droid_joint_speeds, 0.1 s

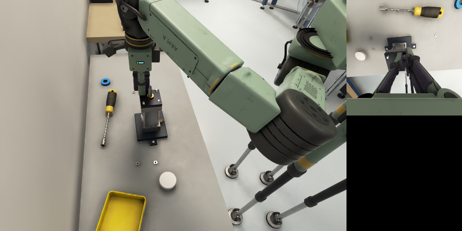R joints -67 106 74 104 70 101 -54, 678 92 167, 0 0 -100, 22 -98 0, 7. Torso joints 602. Base. Camera 575 513 584, 1 -63 -78, -99 -11 8

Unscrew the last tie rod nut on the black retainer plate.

[-0.06, 0.28, 0.21, -0.02, -0.23, -0.26, -2.13, 0.94, 0.000, 0.000, 0.000, 0.00]
